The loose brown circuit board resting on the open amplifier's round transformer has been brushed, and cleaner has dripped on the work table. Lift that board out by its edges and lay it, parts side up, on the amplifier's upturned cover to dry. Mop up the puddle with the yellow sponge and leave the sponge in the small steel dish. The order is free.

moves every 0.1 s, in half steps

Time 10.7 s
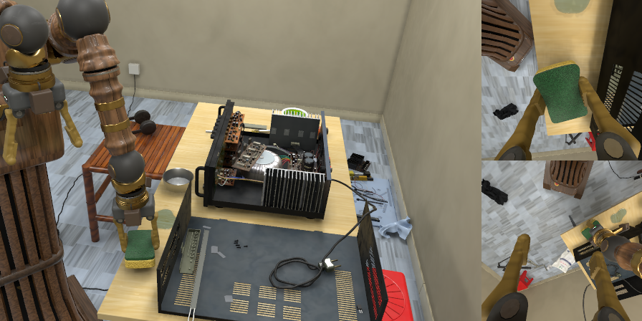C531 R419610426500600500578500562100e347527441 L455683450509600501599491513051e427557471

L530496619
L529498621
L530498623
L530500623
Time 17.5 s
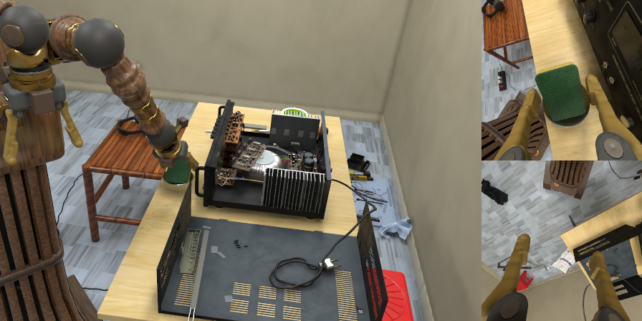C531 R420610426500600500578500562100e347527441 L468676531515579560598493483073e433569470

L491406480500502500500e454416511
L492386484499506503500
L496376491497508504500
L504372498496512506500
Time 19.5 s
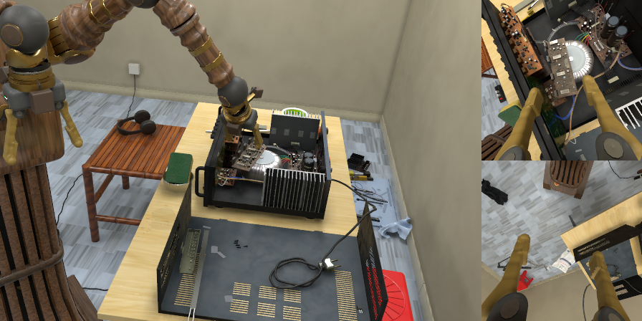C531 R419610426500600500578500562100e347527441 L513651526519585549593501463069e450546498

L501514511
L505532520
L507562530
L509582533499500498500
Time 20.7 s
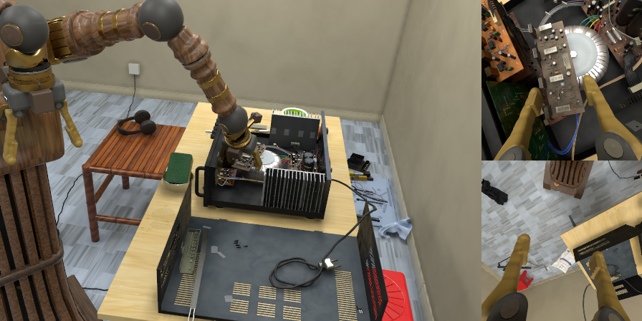C531 R419609426500600500578500562100e347527441 L515672531520585549593500463069e459562497

hold
L499500503500500500480
hold
hold
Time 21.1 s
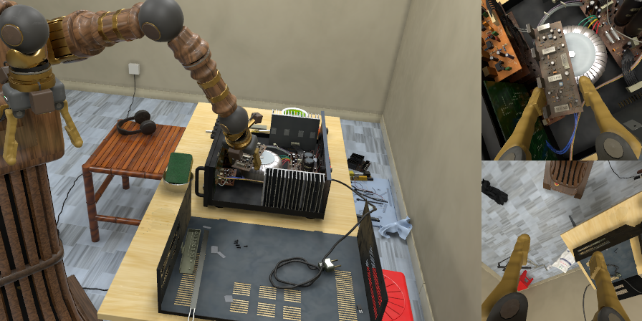C531 R420610426500600500578500562100e347527441 L515672531520585549593499463053e459562497

L494500505
hold
hold
L495494504501498502495
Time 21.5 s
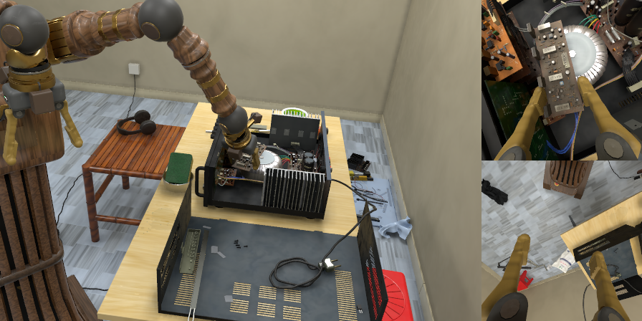C531 R419610426500600500578500562100e347527441 L515672531520585549593499463053e459562496

L497482504
L497462504e494492496
L499440503
L496424497
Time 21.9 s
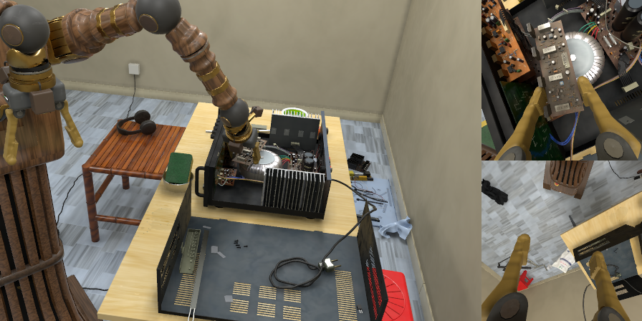C531 R420610426500600500578500562100e347527441 L515665531519585549593500464053e457558497

L495416489
L497422484
L496438482
L497460488
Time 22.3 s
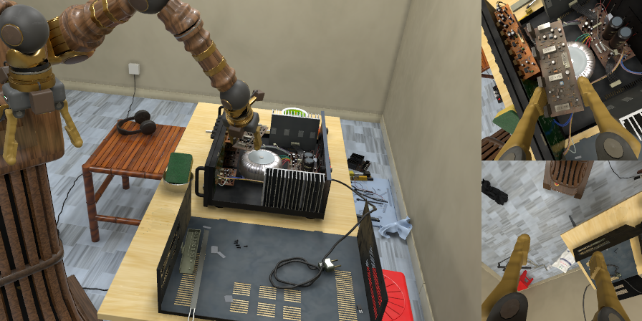C531 R419610426500600500578500562100e347527441 L514654528519585549593500464053e452549499

L497480495
hold
L498496501
hold
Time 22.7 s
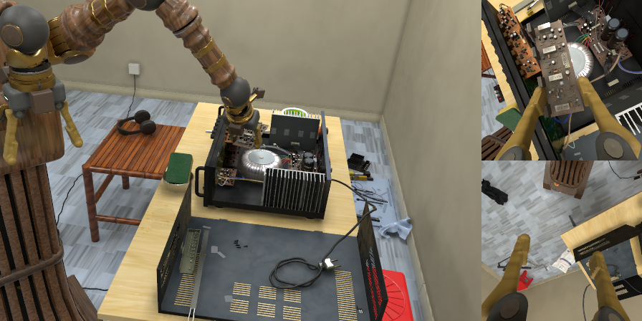C531 R420610426500600500578500562100e347527441 L514652527519585549593500464053e451547499

hold
L499498494500508500500
L503498483500516500500
L510498464500526500500
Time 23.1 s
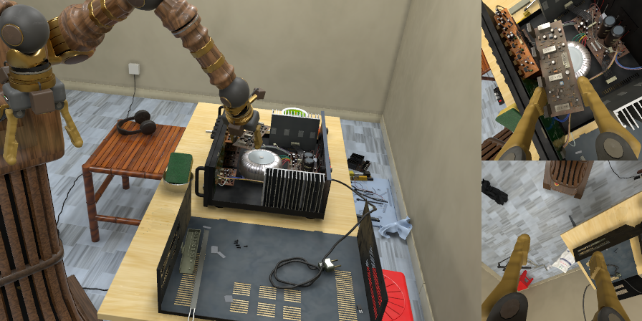C531 R420610426500600500578500562100e347527441 L515652525521585548591500459053e451547498

L514496451500534500500
L516496441500542500500
L518496436498546501500
L517496432498548501500
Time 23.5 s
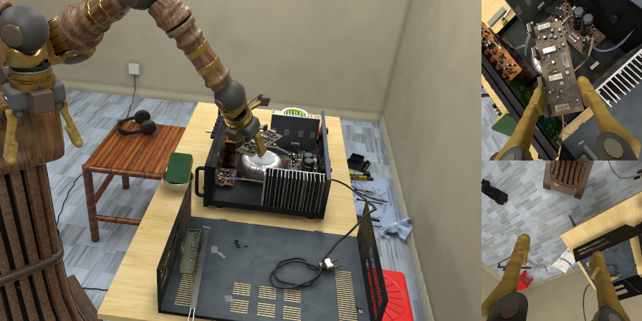C531 R420610426500600500578500562100e347527441 L518652515532585542579501438053e449546496

L518496431499548503500
L518496431498548501500
L518496431498548501500
L518496430498548501500
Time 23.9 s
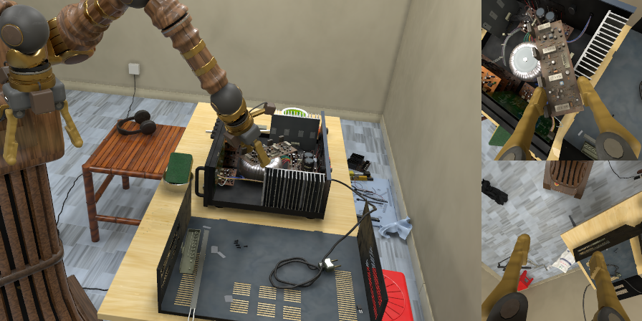C531 R420610426500600500578500562100e347527441 L521651503541586531559501419053e447545495

L518496427499548503500
L519498424499548503500
L519498424498548501500
L519498423498546501500
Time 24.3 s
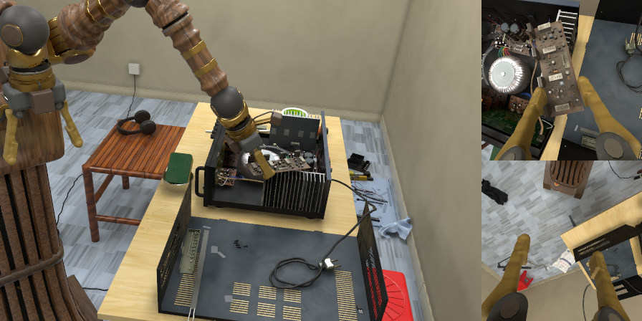C531 R420610426500600500578500562100e347527441 L525651490547587518534501406053e448545496

L519500423498546501500
L519504423498548501500
L518516425498548501500
L514548436498544501500
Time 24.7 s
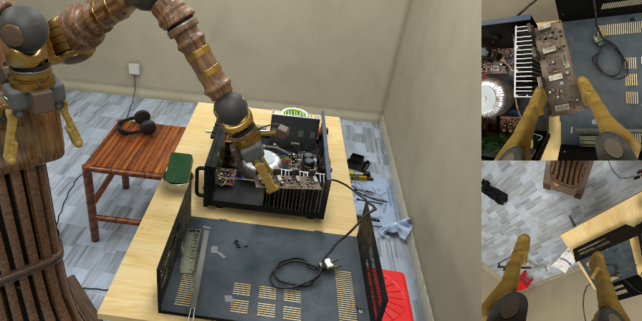C531 R420610426500600500578500562100e347527441 L528653477549587504507501400053e451547499

L508584452498538501500
L502616472498528501500
L498630490498520501500
L493626499498514501500
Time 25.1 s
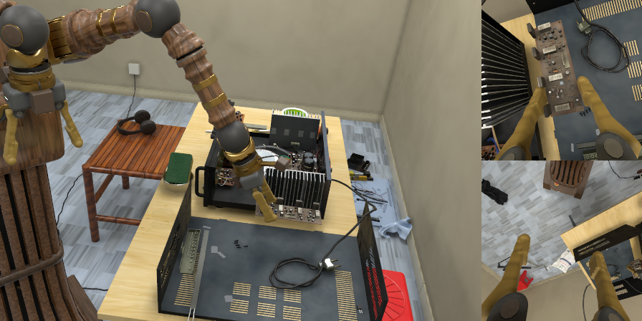C531 R420610426500600500578500562100e346527441 L530671471548588496491501400053e457560496

L492614502
L492588502
L492562502
L493538503
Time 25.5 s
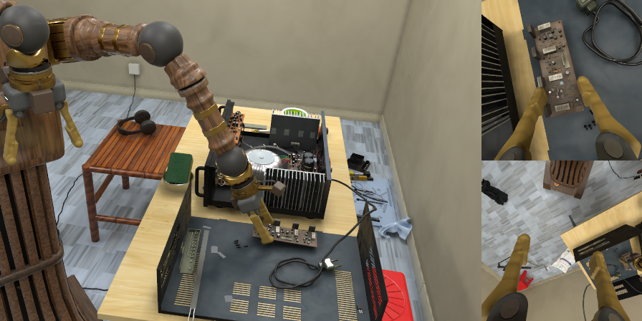C531 R420610426500600500578500562100e346527441 L530686471547588495489500401053e459574491

L491526504
hold
hold
hold
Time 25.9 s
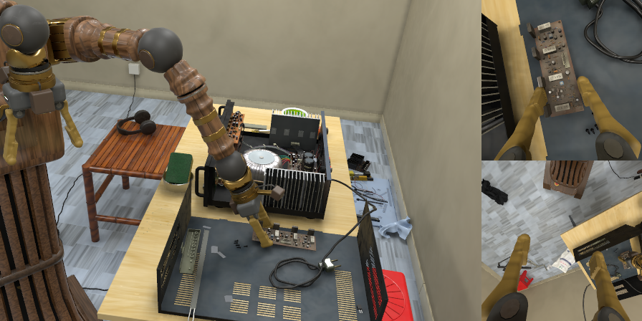C531 R420610426500600500578500562100e347527441 L530689472548588495489500401053e459577490

L492500502500502500500
hold
hold
L492500502500500500516
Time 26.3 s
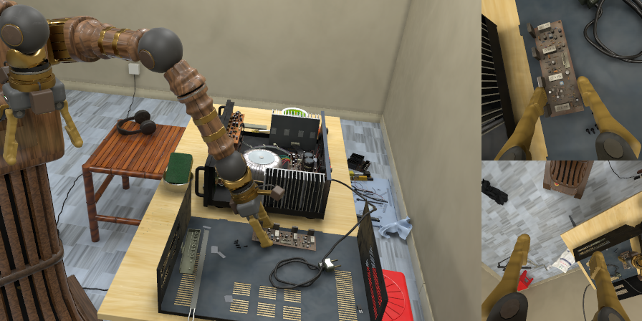C531 R420610426500600500578500562100e347527441 L530689472548588494488500401053e459577490

hold
hold
hold
L494490501
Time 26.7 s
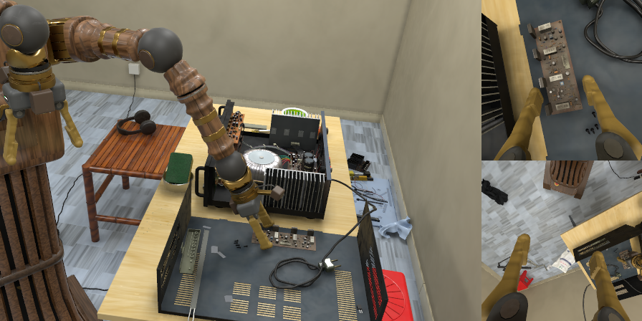C531 R420610426500600500578500562100e347527441 L530689472548588495489500401069e459577490

L494472501
L492440502
L486408502
L479382503
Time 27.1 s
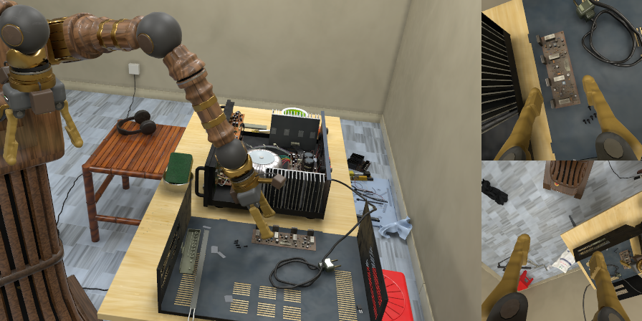C531 R420610426500600500578500562100e347527441 L529678472548588495489500401069e459569492

L470370503
L466366503
L466370503e476418538
L469386504e480434536
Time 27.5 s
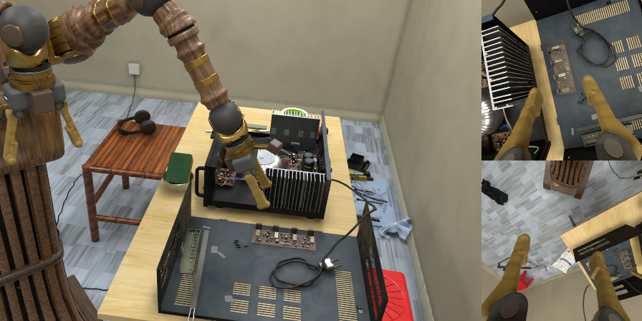C531 R420610426500600500578500562100e347527441 L525656472548588494489500401069e453550498

L475410503e488458530
L482442504e500482522
L490470502e510504511
L495488503e516518501
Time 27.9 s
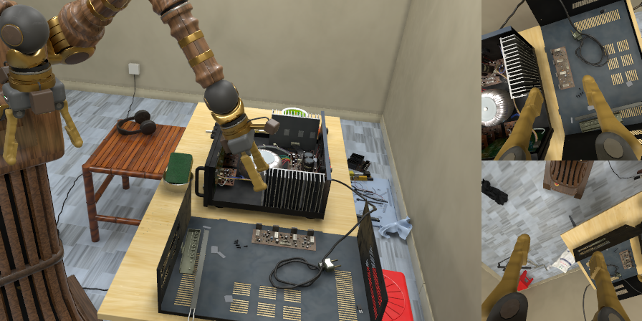C531 R420610426500600500578500562100e347527441 L522646472548588494488500401069e449541503

Le520524495
hold
hold
hold
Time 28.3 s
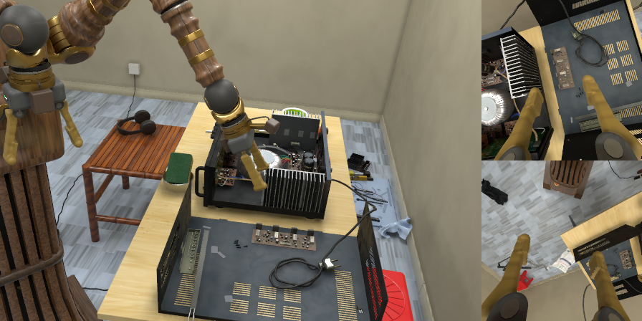C531 R420609426500600500578500562100e347527441 L522646472548588495489500401069e449540503

hold
L496500502
hold
L496500500
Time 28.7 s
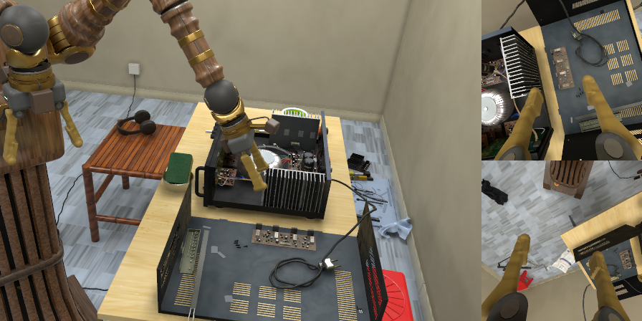C531 R420610426500600500578500562100e347527441 L522646472548588495489500401069e449540503

hold
hold
hold
hold
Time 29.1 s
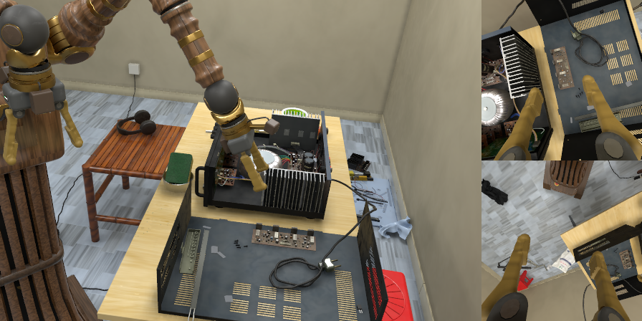C531 R420610426500600500578500562100e347527441 L522646472548588495489500401069e449540503

hold
hold
hold
hold
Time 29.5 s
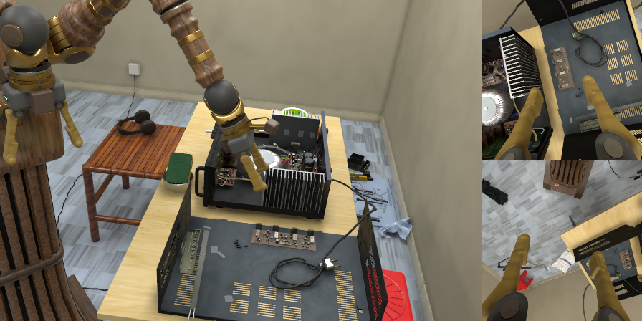C531 R420610426500600500578500562100e347527441 L522646472548588495489500401069e449540503

hold
hold
hold
hold
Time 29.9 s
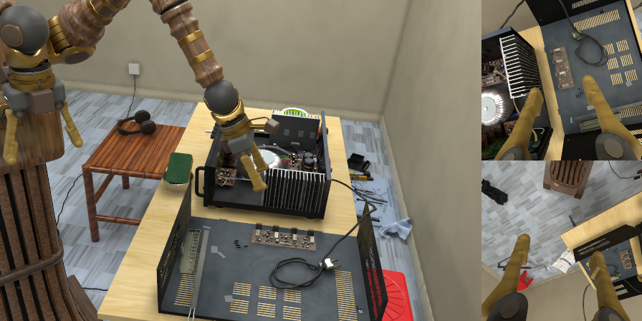C531 R420610426500600500578500562100e347527441 L522646472548588495489500401069e449540503

hold
hold
hold
hold
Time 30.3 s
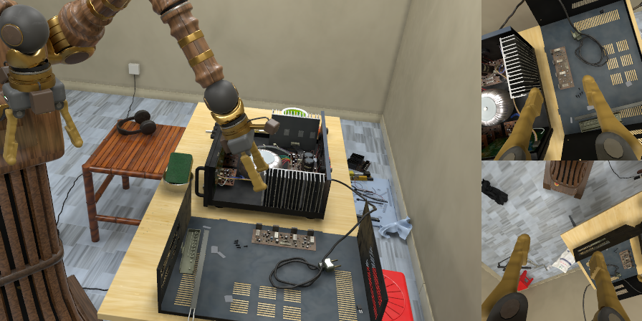C531 R420610426500600500578500562100e347527441 L522646472548588495489500401069e449540503

done
